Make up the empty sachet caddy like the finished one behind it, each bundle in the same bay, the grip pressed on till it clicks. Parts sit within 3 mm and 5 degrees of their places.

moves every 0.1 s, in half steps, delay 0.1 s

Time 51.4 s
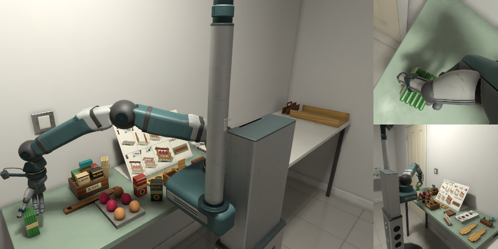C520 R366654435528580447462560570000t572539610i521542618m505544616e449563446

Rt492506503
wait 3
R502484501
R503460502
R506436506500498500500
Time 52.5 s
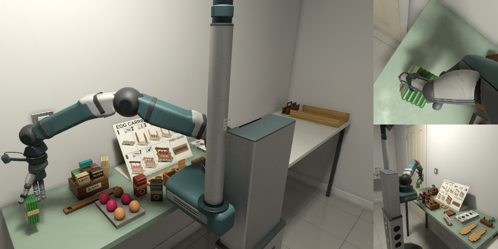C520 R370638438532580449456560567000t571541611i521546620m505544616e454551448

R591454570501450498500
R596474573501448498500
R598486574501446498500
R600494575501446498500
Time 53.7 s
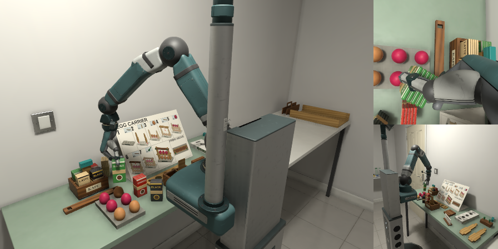C520 R434625487559580506420560493000t571542611i521547620m505544616e492514463

R602498576499462497500
R604500572498464499500
R608500568500466500500
R611500560500470500500
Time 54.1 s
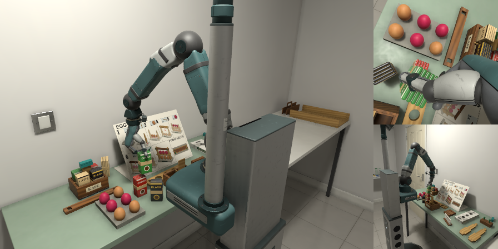C520 R456625504556580523426560470000t571542611i521546620m505544616e503509466

R607500551498476499500
R588498540498482499500
R562498529498490499500
R530500515500496500500
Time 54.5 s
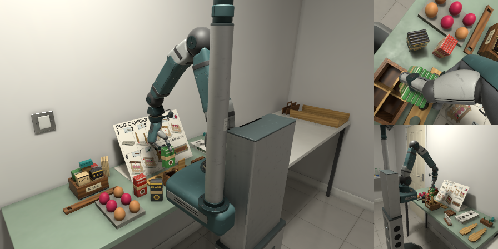C520 R477625515551580533433560457000t571542611i521547620m505544616e513506466

R509500505500498500500
hold
hold
R497526505498504499500
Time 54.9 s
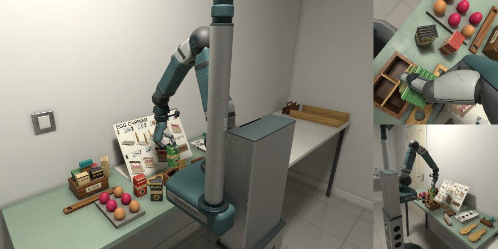C520 R481625517550580534434560455000t571542611i521547620m505544616e515506466

R494552510500508500500
R494570510
R498576503
R501576498
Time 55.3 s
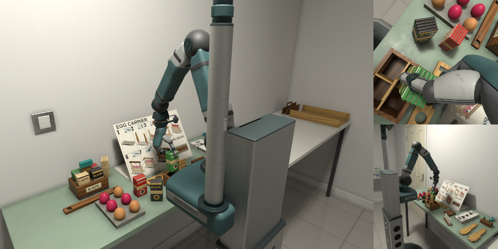C520 R480634519551580532433560457000t571542611i521547620m505544616e509509473

R501570498
R501552498
R501532498
R502518497
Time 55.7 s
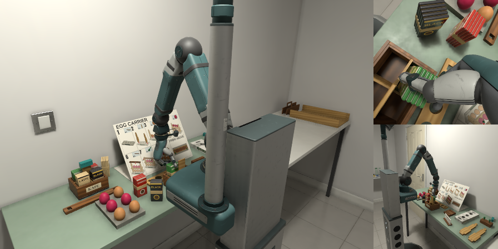C520 R481648519551580532433560457000t571542611i521547620m505544616e502515482

R503512495
hold
hold
R502504501500500500500
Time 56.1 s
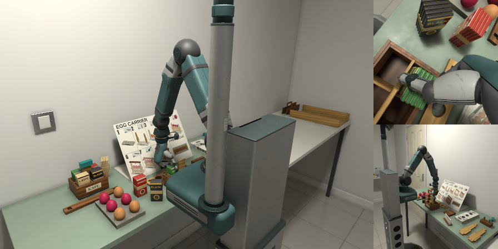C520 R481651518551580532433560457000t572540611i521544619m505544616e501516483

hold
Rt505497497i500500499
Rt504499496
Rt504499496i500501500
Rt503499496i500500499
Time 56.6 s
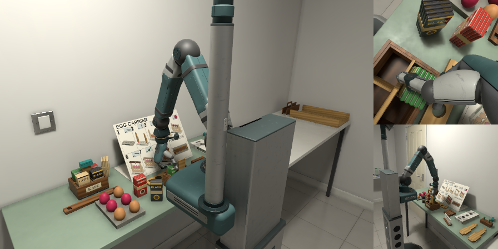C520 R481652518551580532433560457000t575538609i521543618m505544616e501516483

R500500500t504497497i499500500
Rt505498498
Rt504500498
Rt502501500i500499500
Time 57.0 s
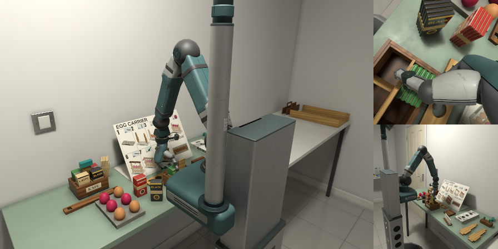C520 R481652518551580532433560457000t580536605i520544618m505544616e501516483

Rt498500502
hold
Rt497499502
Rt497500502
Rt498500501
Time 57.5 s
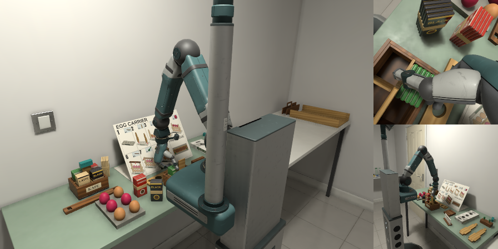C520 R481652518551580532433560457000t579536606i520543618m505544616e500516483

Rt499500500
R502498501t501500500
R501494503t501499500
R501494503t501500500
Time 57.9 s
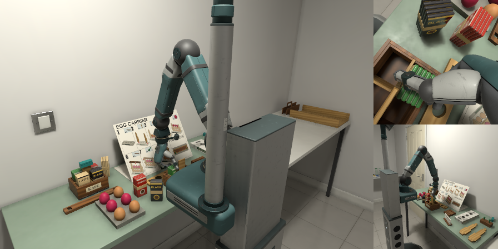C520 R481652518551580532433560457000t578536607i520543618m505544616e501516483

R499496502t500501500
R496498502t499501500
R495498504
hold
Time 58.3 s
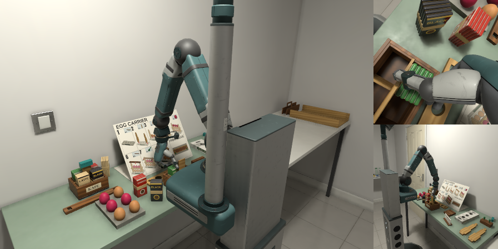C520 R481651519551580532433560457000t579536607i520543618m505544616e501516483

R499500502
hold
hold
hold
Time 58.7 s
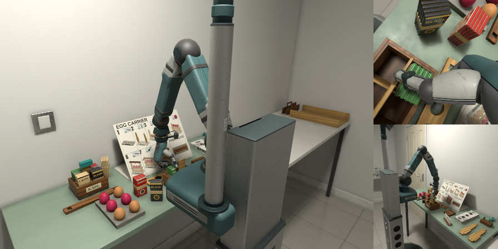C520 R481651519551580532433560457000t578536607i520543618m505544616e501516483

R497500501
R495500501
hold
Rt501500500
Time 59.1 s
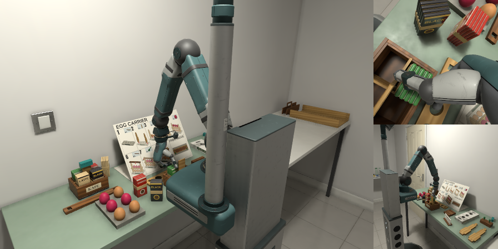C520 R480651519551580532433560457000t578536607i520543618m505544616e501516483

Rt501499500
Rt501498500
Rt500500499
Rt499501500
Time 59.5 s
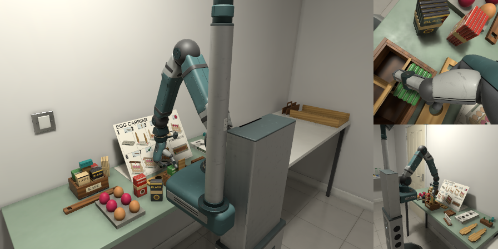C520 R480651519551580532433560457000t579535607i520543618m505544616e501516483

R500492500t498501501
R500472500
R496456500500498500500
R487456499500494500500
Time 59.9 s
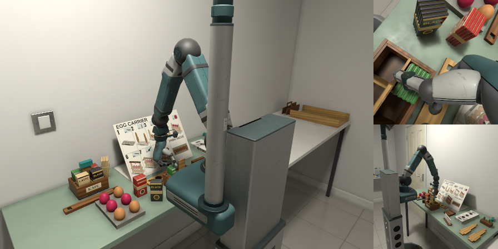C520 R480650519551580532433560457000t578536607i520543618m505544616e502515482

R467466501500486500500
R434480501500472500500
R406490503502462501500
R391494503502458501500
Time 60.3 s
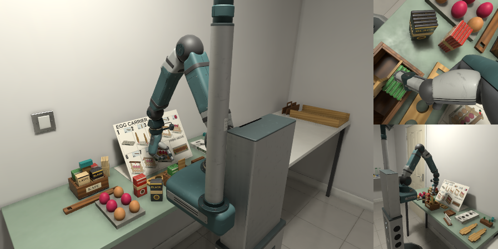C520 R472641519547580538438560450000t577536607i520543618m505544616e502513477

R384492504502458501500
R382492503502458501500
R380494504502458501500
R380496506502460501500
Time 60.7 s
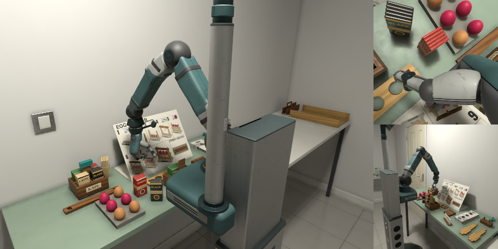C520 R447639520532580551456560433000t577536607i520543618m505544616e491518477

R382496507502464501500
R383496510502466501500
R382498515502468501500
R382502523501468503500
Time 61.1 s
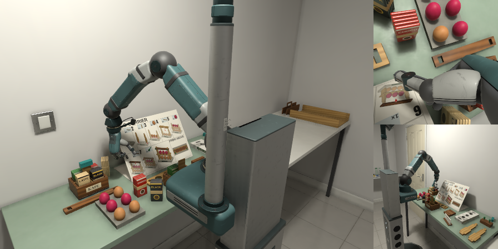C520 R421638522517580558476560424000t577536607i520543618m505544616e478528478

R389510535502466504500
R402522549502464504500
R419528555502468501500
R441528549502474501500
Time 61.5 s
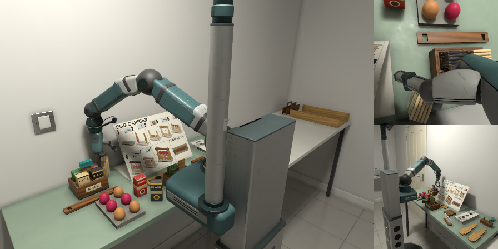C520 R396640529501579561495561421000t577536607i520543618m505544616e465545482

R464520537502482504500
R484508519
hold
R500500500500500500500
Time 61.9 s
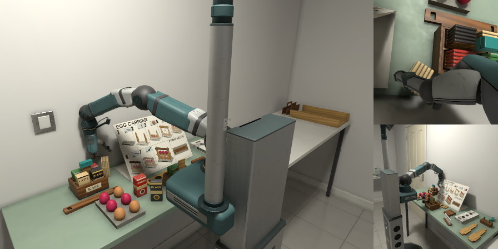C520 R387645536492579561506561421000t577536607i520543618m505544616e460559486

hold
hold
Rm500491488
Rm500484483
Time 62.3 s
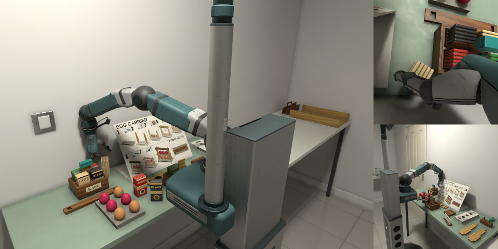C520 R387645536492579561506561421000t577536607i520543618m505544616e460559486

Rm500484481
Rm500491484
Rm500497488
Rm500500490
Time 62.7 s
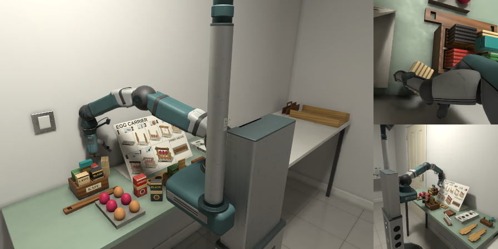C520 R387645536492579561506561421000t577536607i520543618m505528598e460559486

Rm500501491
Rm500502491
Rm500503492
Rm500503492
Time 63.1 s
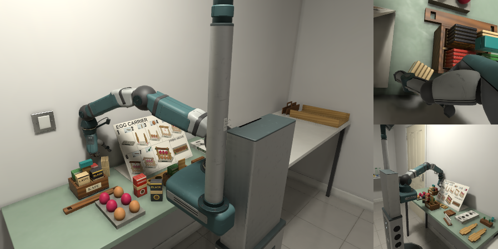C520 R387645536492579561506561421000t577536607i520543618m505528582e460559486

Rm500504493
Rm500504493
R500504500t501499500m500501499
R503522499m500501499
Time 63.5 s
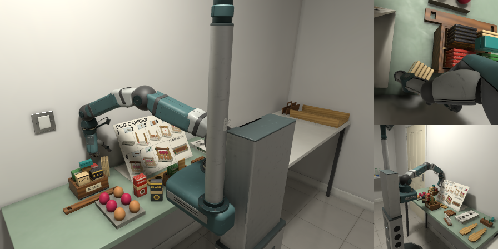C520 R387645536492579561506561421000t577536607i520543618m505533572e460559486

R505542499m500501499
R505544499t501499500
R504532500t501498500m500501499
R502516501m500501499
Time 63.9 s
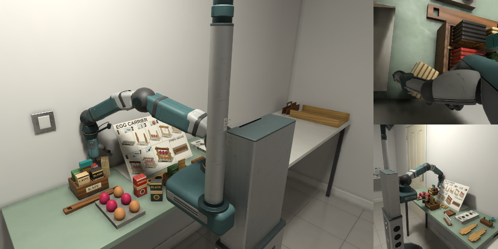C520 R387652536493579561506561421000t578535607i520543618m505534570e459562487

Rt501498500m500501499
R500500500m500501499
Rm500501499
Rt492496505m500501499
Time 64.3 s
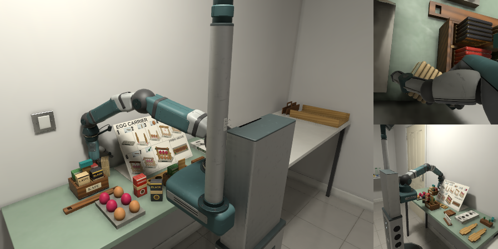C520 R388654536493579561506561421000t580533607i520543618m505535569e459563487

Rt492495505m500501499
Rt491503505m500501499
Rt494510502m500501499
Rm500501499
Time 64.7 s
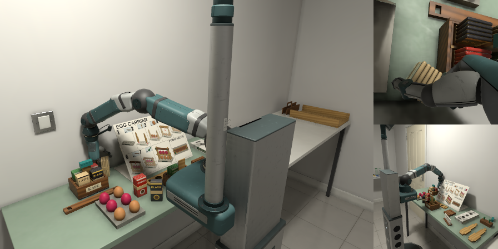C520 R388654536493579561506561421000t572529612i520543618m505536568e459563487

Rt498511499m500501499
Rt498511498
Rt498510499i500500499m500501499
Rt498508499
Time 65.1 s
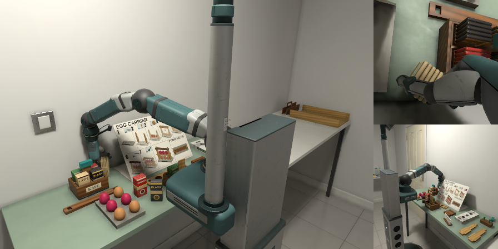C520 R388654536493579561506561421000t571537612i520544618m505537566e459562487

Rm500501499
Rt498506499i500499499
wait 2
R500484500
R500466500
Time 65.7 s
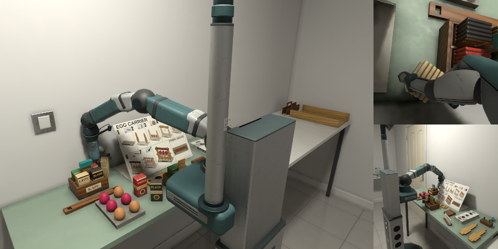C520 R388654536493579561506561421000t573541610i520544617m505539565e459563487

R501454498t499503499i500499500m500501498
R505450496500504500500
R517436491500516500500i500500501m500501499
R531424483498530499500
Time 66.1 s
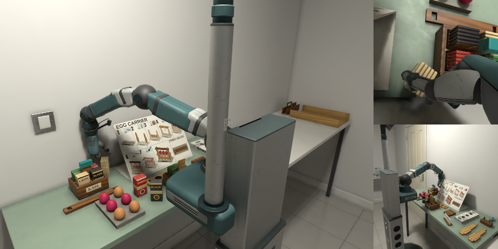C520 R388645536493579561505561421000t571546610i520543617m505539564e461557486

R549426471498548499500
R560440461498562499500
R564456454498570499500
R566470451498574499500
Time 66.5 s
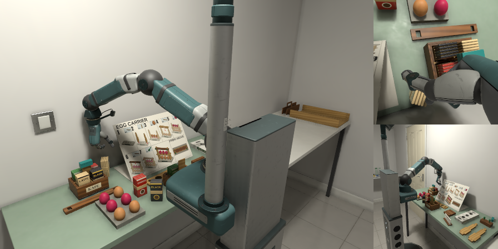C520 R398630530513579559479561423000t571546609i520543618m505540564e468541482

R566474451498576499500
R565474452497576498500
R566472455497574498500
R566474455498574499500
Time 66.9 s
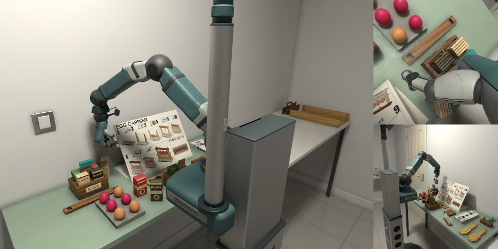C520 R414624519542580542442560445000t571546609i520543618m505540564e477528477

R567476456498574499500
R567476456498574499500
R566478458498574499500
R564480461498570499500
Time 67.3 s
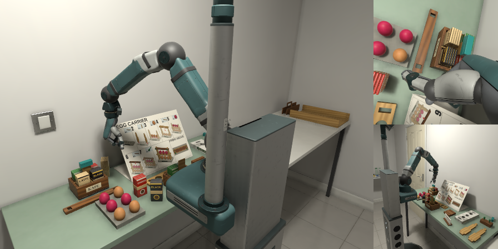C520 R429619508558580513421559483000t571546609i520543618m505540564e489517471

R554482467498558499500
R539486477498542499500
R519494488499522497500
R505500496498508499500
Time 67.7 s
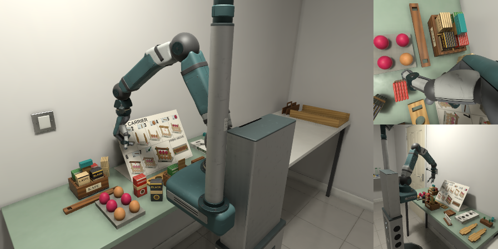C520 R441615500558580487422560517000t571546609i520543618m505540564e500511466

hold
hold
R485506510500484500500
R467516520500466500500
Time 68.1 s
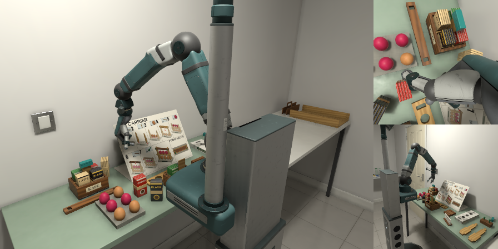C520 R441615499558580485423560520000t571546609i520543618m505540564e500510466

R450528531500448500500
R439536536500436500500
R433538539502430501500
R432540541502428501500
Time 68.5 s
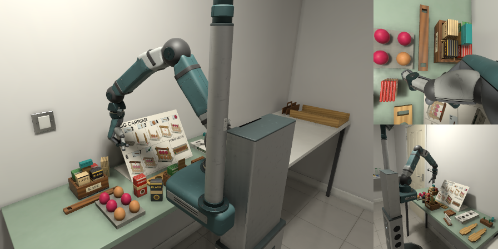C520 R432620506560580506421560492000t571546609i520543618m505540564e490517471

R433540544502426501500
R433540544502426501500
R433540544502426501500
R433540544502426501500
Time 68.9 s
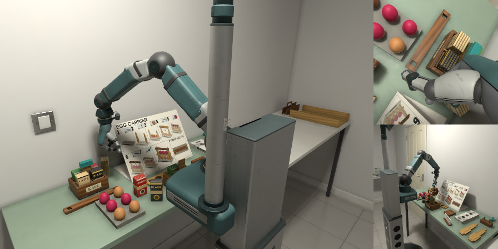C520 R418628515550580533433560456000t571546609i520543618m505540564e477528477

R433540547502426504500
R434542549502426504500
R434540549503430502500
R439538545502434501500
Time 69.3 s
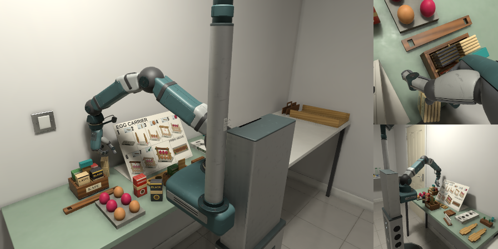C520 R400637527521580557470560426000t571546609i520543618m505540564e467543482

R451530536502446501500
R466520526502462501500
R482510515502480501500
hold
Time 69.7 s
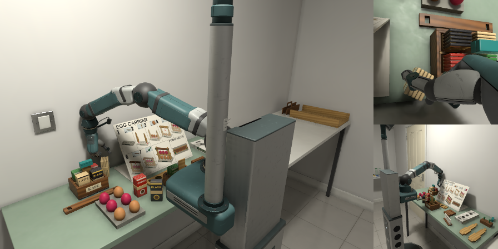C520 R389644535497579561501561421000t571546609i520543618m505540564e460557486

hold
hold
hold
Rt496500503
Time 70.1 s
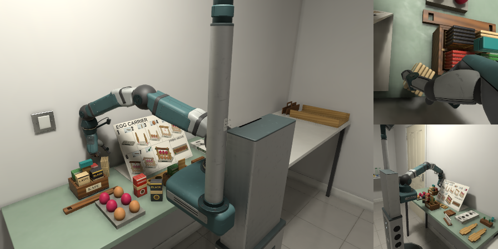C520 R388645536495579561503561421000t571546609i520543618m505540564e460558486

Rt506490498
hold
hold
hold
hold
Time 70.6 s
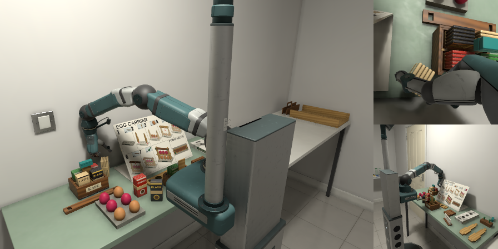C520 R388645536495579561503561421000t577536607i520543618m505540564e460558486

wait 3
R500516500t501500500
R498532499
R498538499
R500534500t501499500
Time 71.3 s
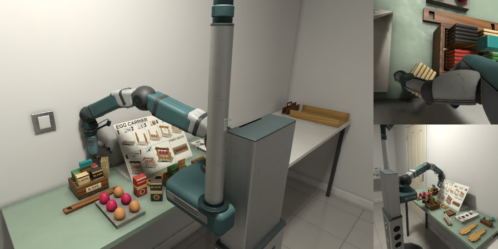C520 R388648535495579561503561421000t578536607i520543618m505540564e460560486

R504526500t501498500
R504518500
R503508499t501498500
hold
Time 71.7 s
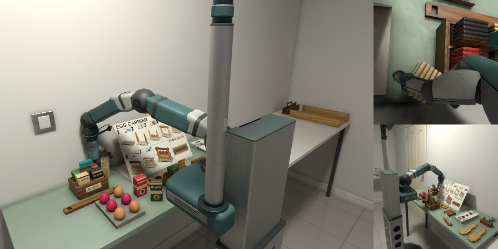C520 R388654535495579561503561421000t579534607i520543618m505540564e459563487

R502500501
Rt501499500
Rt492496505
Rt492494505
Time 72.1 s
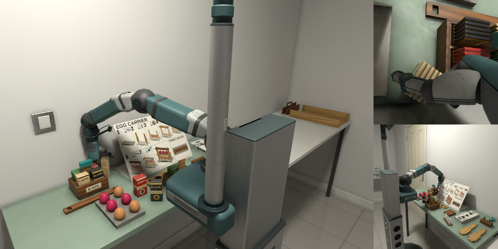C520 R388654536495579561503561421000t579533607i520543618m505540564e459562487

Rt491505505
Rt491509503
Rt493510502
Rt493510501
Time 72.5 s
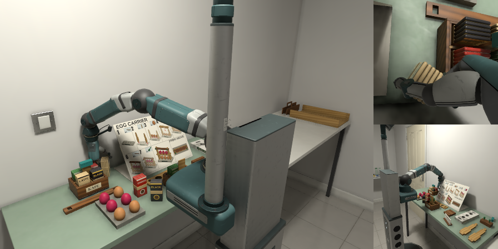C520 R388654536495579561503561421000t570533613i520544618m505540564e459562487

Rt496510500i500499499
Rt497510499i500497498
hold
Rt497509499i500495497
Ri500495497
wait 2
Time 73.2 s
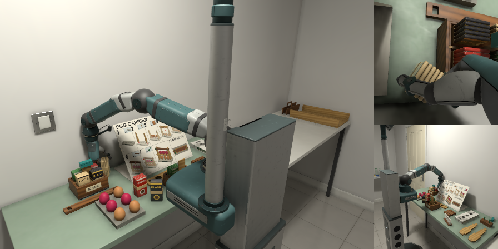C520 R388654536495579561503561421000t571537612i520542616m505540564e459563487

R500498500
R498496499
R498494499
R500492500
R502490501
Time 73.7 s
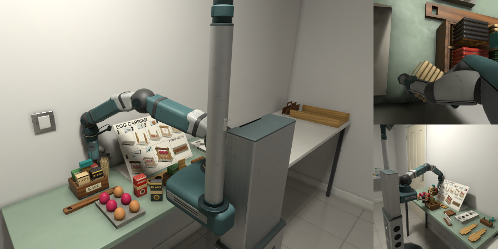C520 R388653535495579561503561421000t571539611i520541616m505540564e459562487

R502492501
R500496500
hold
hold
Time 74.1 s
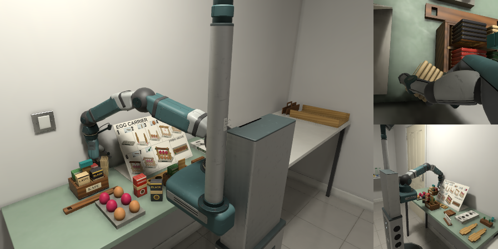C520 R388652536495579561503561421000t571540611i520541616m505540564e459561487

hold
Rt494504502i501503502
Ri501504503
Ri501505503
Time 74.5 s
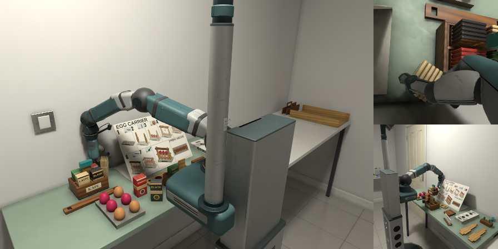C520 R388652536495579561503561421000t570540611i520543618m505540564e459561487

Rt494504502
Ri499498499
Rt494503502i499494497
hold
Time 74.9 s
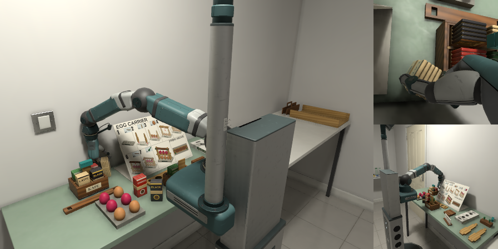C520 R388652536495579561503561421000t569541612i521548620m505540564e459561487

hold
hold
R501488498
R501478498
